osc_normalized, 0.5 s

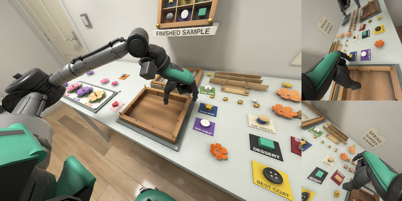R 481 -217 969, 0 0 -100, 100 -1 0, 57, tips 15 -2 124, 15 96 125, 6 43 74, -10 40 66, -22 39 59. L 457 117 908, 0 0 -100, -52 86 0, 57, tips 15 2 125, 15 -95 126, 7 -43 74, -10 -40 66, -22 -39 59. Base. Head 31 30. Camera 202 46 1164, 57 45 -69, 50 -86 -15

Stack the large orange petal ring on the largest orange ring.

[0.000, 0.000, 0.000, 0.000, 0.000, 0.000, -0.19, 0.000, 0.000, 0.000, 0.000, 0.000, 0.000, 0.000, 0.000, 0.000, 0.000, 0.000, 0.000, 0.000, 0.000, 0.000, 0.000, 0.000, 0.000, 0.000, 0.000, 0.000, -0.18, 0.000, 0.000, 0.000, 0.000, 0.000, 0.000, 0.000, 0.000, 0.000, 0.000, 0.000, 0.000, 0.000, 0.000, 0.000, 0.006, -0.777, -0.002, 0.000, 0.000]
